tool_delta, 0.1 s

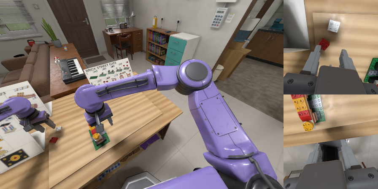R -180 438 226, 0 100 0, 80 0 59, 45. L -576 554 269, 1 100 -2, 90 0 45, 45. Base. Camera 673, 0 70 71, 100 0 0

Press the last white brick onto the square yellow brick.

R464568478500499500500 L538501529500503504500 B500500500
